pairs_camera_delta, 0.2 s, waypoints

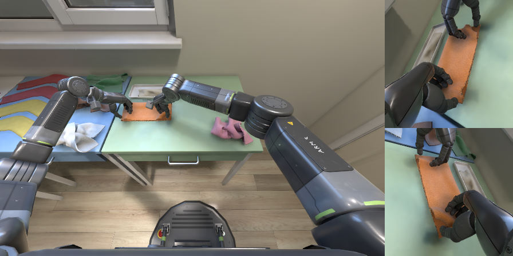R -140 -72 668, 3 61 80, -70 -55 44, 34, tips 15 23 124, 21 71 125, 4 72 125, -13 72 122, -28 74 110. L -333 -71 666, -3 60 80, -71 55 -44, 32, tips 15 -23 125, 21 -70 126, 4 -71 126, -13 -71 122, -27 -73 110. Base. Head 0 48. Camera 1291, 0 -58 -82

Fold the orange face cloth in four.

R: position x=+4 y=+1 z=-2 grip=+12 thumb thumb_x=+0 thumb_y=-7 thumb_z=+0 index index_x=+0 index_y=+6 index_z=+0 middle middle_x=+0 middle_y=+6 middle_z=+0 ring ring_x=+0 ring_y=+6 ring_z=+0 little little_x=+0 little_y=+6 little_z=+0 | L: position x=-3 y=+3 z=-3 rotation rx=+0.1 ry=+0.1 rz=-0.1 grip=+13 thumb thumb_x=+0 thumb_y=+7 thumb_z=+0 index index_x=+0 index_y=-7 index_z=+0 middle middle_x=+0 middle_y=-7 middle_z=+0 ring ring_x=+0 ring_y=-7 ring_z=+0 little little_x=+0 little_y=-7 little_z=+0 | base forward=+0 left=+0 turn_left=+0.0 | head pan=+0.1 tilt=+0.0
